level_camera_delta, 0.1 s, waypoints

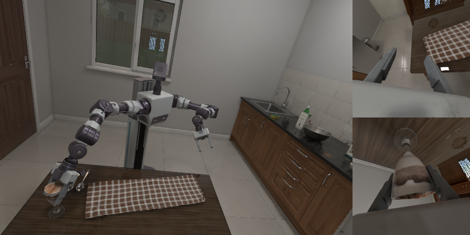R -416 723 627, -27 84 -48, 87 0 -50, 72. L 317 634 1101, 26 46 -85, -86 50 0, 70. Camera 832, 7 38 92, 98 -18 0

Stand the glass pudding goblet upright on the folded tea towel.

R501486501501500500489 L500499501500500499500
